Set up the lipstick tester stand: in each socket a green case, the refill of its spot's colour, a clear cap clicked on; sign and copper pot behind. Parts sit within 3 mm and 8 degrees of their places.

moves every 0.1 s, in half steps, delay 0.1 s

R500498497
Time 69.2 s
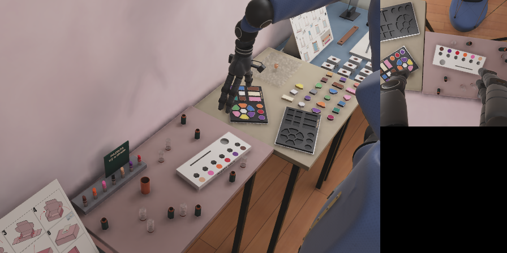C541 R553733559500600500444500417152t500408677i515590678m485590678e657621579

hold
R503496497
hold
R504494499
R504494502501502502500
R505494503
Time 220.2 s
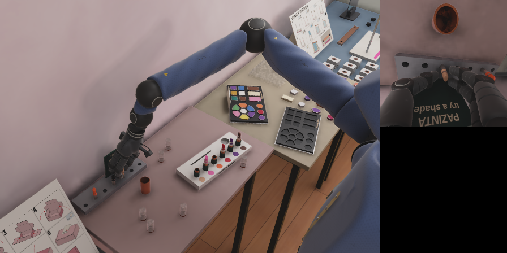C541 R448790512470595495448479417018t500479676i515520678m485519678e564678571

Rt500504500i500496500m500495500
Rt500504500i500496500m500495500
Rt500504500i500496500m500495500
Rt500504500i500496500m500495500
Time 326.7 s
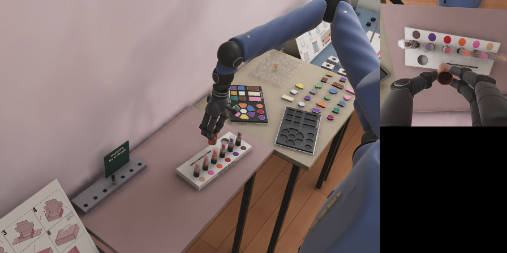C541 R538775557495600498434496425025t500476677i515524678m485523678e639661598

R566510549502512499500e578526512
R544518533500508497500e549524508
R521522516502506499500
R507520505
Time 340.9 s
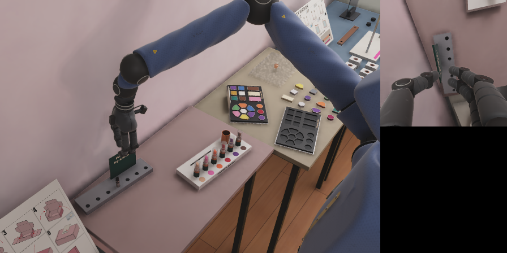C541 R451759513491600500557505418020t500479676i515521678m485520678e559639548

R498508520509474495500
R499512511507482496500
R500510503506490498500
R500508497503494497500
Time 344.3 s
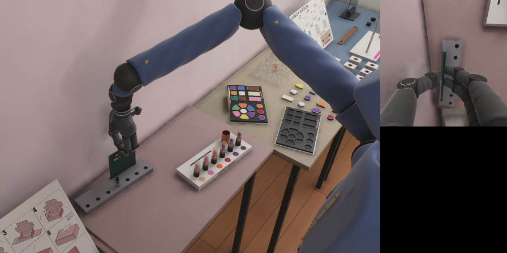C541 R451768518495600505571507430000t500488676i515509677m485509677e554641544

R565472518499500498500
R593482523497500497500
R607486527496500495500e576480561
R610484527495500494500e578482557
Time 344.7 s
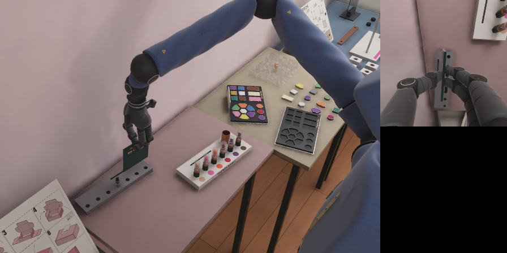C541 R466763522496600504571506430000t500488675i515509677m485509677e565636552

R610486527495500494500e579486556
R610486527495500494500e582490556
R608486529495500494500e584490552
R608486529495500494500
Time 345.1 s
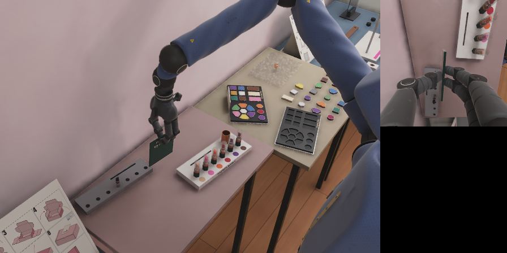C541 R491760530499600500572501430000t500488675i515509677m485509677e588631567

R610486527496500493500
R610486527498500494500
R603496525498500494500
R590506523496500495500e575536551
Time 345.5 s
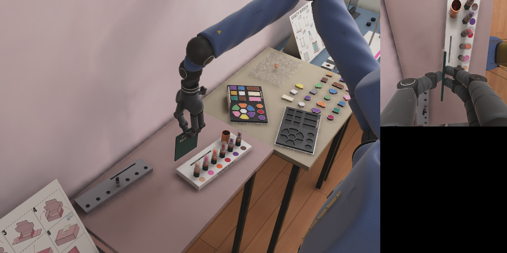C541 R514758536502600498571497430000t500488675i515509677m485509677e607630577

R564518516e549546545
R536526509499500496500e522538529
R514522501e499520511
R502514496
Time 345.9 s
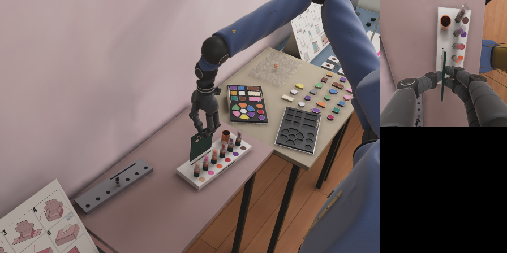C541 R523763539504600496571495430000t500488675i515509677m485509677e614637583

R499504496
hold
hold
hold
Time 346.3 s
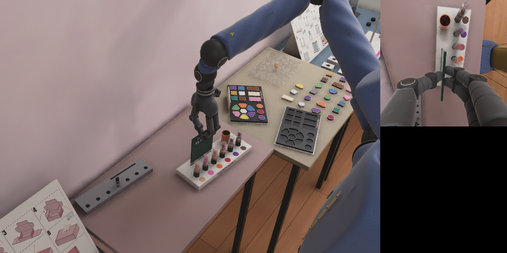C541 R523764539504600496571494430000t500488675i515509677m485509677e613637583

hold
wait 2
R502500499
R502504499
R502508499
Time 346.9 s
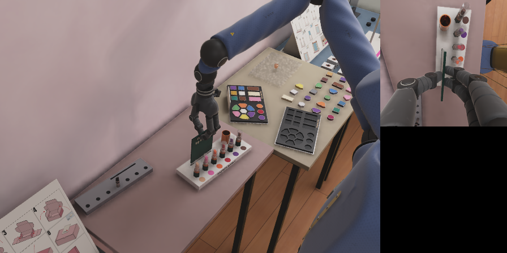C541 R523765539504600496571494430000t500488675i515509677m485509677e613638583

R500508497
R500508497
R500508497
R500508497
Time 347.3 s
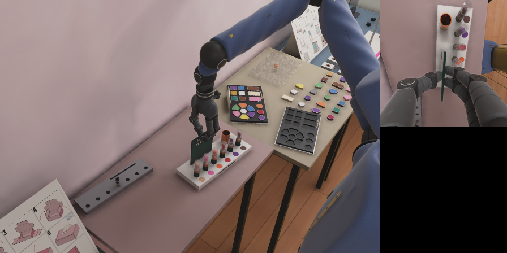C541 R523767539504600496571494430000t500488675i515509677m485509677e612639584

R500508497
R500508500
R500508500501498502500
R499506498
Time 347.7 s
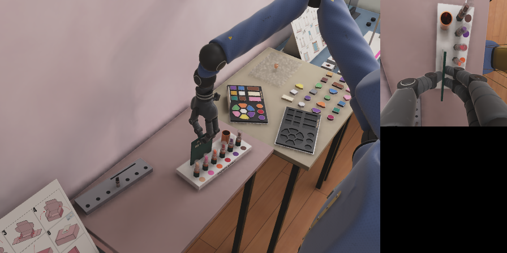C541 R523769539504600496572495431000t500488675i515509677m485509677e612641584

R499506498
R499504498
R500502497
R500498497
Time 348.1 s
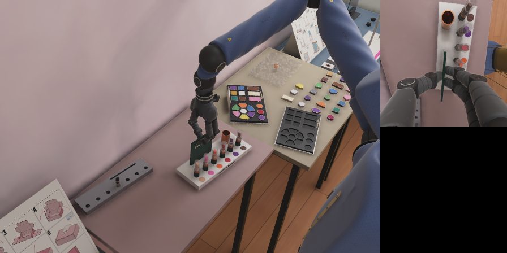C541 R523770540504600497572495431000t500488675i515509677m485509677e611641585

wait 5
R502498496t500518491i500485494m500486494
Rt500514494i500489496m500490496
Rt500511496i500491497m500492497
Rt500509496i500493497m500494497
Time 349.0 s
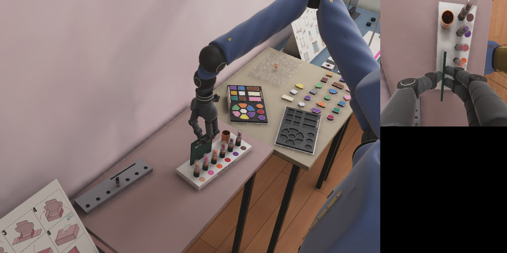C541 R523770539504600497572495431000t500487676i515510678m485510678e611641585

R500498497t500508497i500494498m500495498
Rt500507497i500495498m500496498
Rt500497500i500502500m500502500
Rt500498500
Rt500498500i500502500m500502500
Rt500499500i500502500m500502500
Ri500502500m500502500
hold
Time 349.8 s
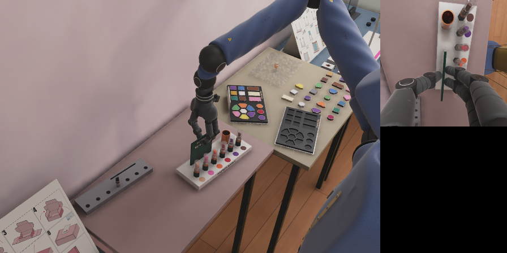C541 R523770539504600497572495431006t500485676i515513678m485513678e611641585

hold
Ri500501500m500501500
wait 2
Rt500493500i500508500m500508500
Rt500493501
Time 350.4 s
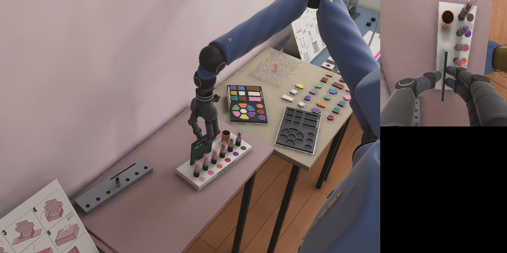C541 R523770539504600497572495431008t500484676i515514678m485514678e611641585

Ri500506500
hold
Rt500499500
hold
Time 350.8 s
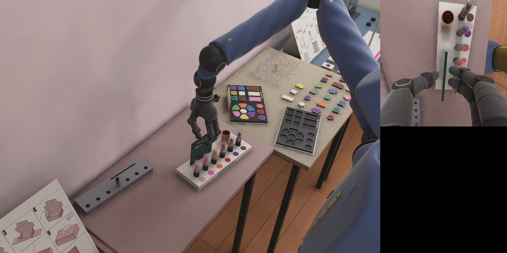C541 R523770539504600497572495431022t500477677i515521678m485522678e611641585

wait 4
Rt500491500i500509500m500508500
Rt500486500i500514500m500514500
hold
hold
hold
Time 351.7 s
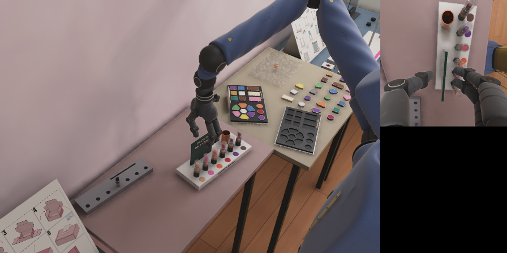C541 R523770539504600497572495431047t500465677i515534678m485534678e611641585

hold
R500488497
R500472497
R506452495
R514432488
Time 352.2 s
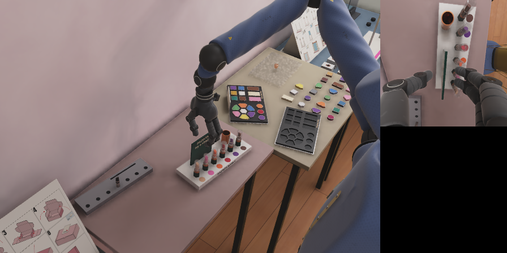C541 R523767539503600497572495431050t500463677i515535678m485536678e613639584

R529422478501500502500e539462490
R544420468503502503500e550458491
R557426459504500502500e554462493
R559430458504500502500e556468495
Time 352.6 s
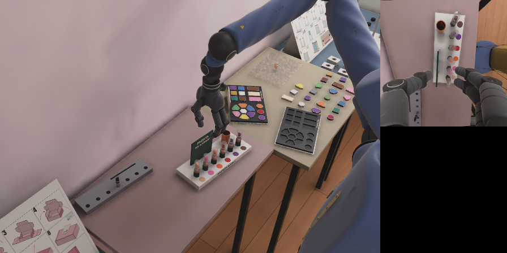C541 R530751535501600498572498430050t500463677i515535678m485536678e624630582

R551442462e550476497
R541456468501500502500e540482498
R530478477
R518496484
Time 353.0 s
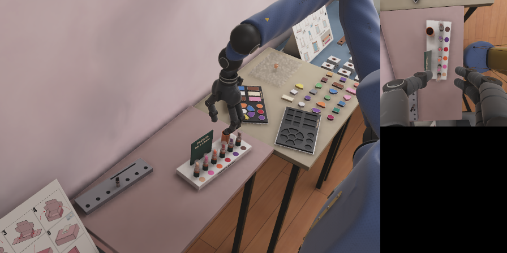C541 R540741528499600500572501430050t500463677i515535678m485536678e632625581

R508508491
R503510495
R502506496
hold
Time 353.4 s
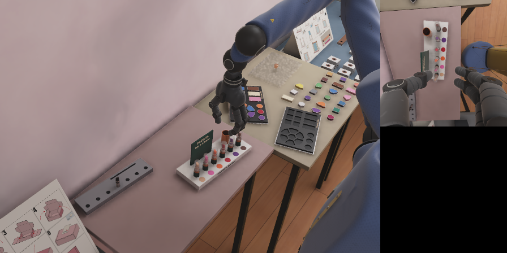C541 R542743527500600500572500430050t500463677i515535678m485536678e632626582

hold
hold
hold
hold
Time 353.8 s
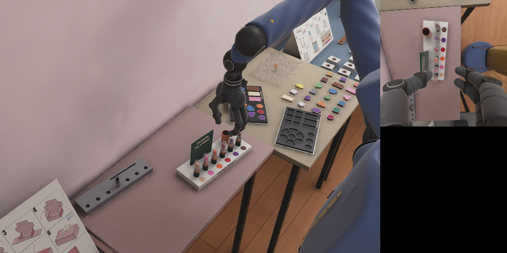C541 R542743527500600500572500430050t500463677i515535678m485536678e632627582

hold
R500498497
hold
hold
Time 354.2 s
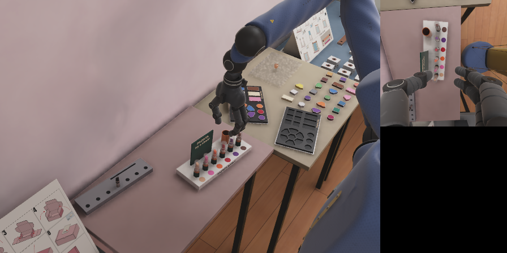C541 R542743527500600500572500430050t500463677i515535678m485536678e632627582

done
